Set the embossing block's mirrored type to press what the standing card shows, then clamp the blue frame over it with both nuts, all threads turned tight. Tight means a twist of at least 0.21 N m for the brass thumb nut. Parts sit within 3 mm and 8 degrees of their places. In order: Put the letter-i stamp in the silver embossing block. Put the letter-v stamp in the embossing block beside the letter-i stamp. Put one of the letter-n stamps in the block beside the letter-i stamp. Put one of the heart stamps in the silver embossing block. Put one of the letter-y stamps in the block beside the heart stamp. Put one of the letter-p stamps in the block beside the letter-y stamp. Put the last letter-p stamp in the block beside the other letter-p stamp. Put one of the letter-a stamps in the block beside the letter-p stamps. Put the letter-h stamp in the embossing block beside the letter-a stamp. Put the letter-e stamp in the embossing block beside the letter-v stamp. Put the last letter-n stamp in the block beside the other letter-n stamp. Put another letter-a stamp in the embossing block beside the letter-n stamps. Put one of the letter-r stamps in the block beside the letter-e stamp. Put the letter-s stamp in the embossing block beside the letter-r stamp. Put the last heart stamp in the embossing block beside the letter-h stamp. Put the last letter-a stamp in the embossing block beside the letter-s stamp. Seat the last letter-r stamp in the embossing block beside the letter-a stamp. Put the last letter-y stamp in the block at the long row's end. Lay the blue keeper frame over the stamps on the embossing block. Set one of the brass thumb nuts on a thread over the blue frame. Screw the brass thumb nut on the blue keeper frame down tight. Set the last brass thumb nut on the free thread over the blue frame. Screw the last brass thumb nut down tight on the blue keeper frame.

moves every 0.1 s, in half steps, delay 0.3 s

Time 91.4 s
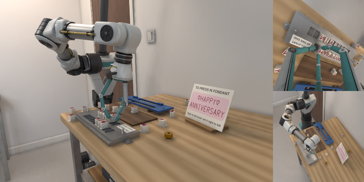C511 R478555420478597511447479582026t500481700i517510699m483510699e415474455

R501496504
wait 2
R499500504503500501500
R499504504504502501500
R499508503504502501500i497500500m503499499
R501506502
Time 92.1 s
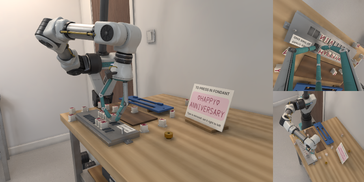C511 R478555420478597511447479582026t500481700i517510699m483510700e415474455

R505502502
R510502503499500498500
R506500504495500491500
R496502508489500481500e444506492
R487500511485500469500i497499499e401516490
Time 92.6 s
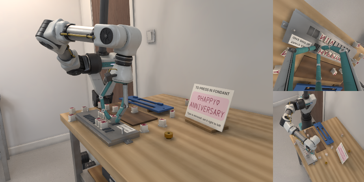C511 R478557421478597513447477582026t500481700i517510700m484510699e416476454

R481500513483500464500
R486500509488500472500i496499499
hold
R501498504m502500500
Rm501500500
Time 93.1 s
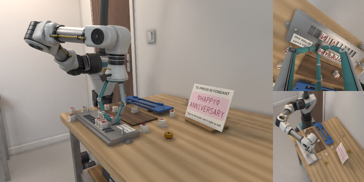C511 R478558421494600506445492583026t500481700i518510700m484510699e401477454

Ri496499499
Ri495500499
hold
Rt500498499i498501499m499501499
Rt500495499i501502499m497503499
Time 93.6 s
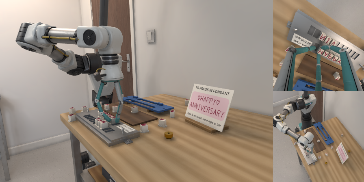C511 R477558421500600503444497583025t500481700i517509700m484509700e395477454

Rt500496500i501503499m496503500
Ri502503500
R501494504t500497500i504503500m497501500
R501478504t500498500i504501501m498501500
R507456508498502501500
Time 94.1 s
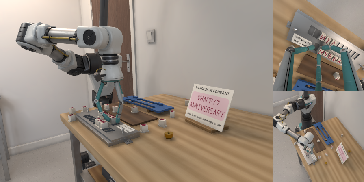C511 R477558421500600503444497583033t500476699i518512699m480512699e395477454

R525440523498512501500
R548436540498522501500
R579452563500536500500
R600470579498546501500e578470511
R615486591498554501500e592470514
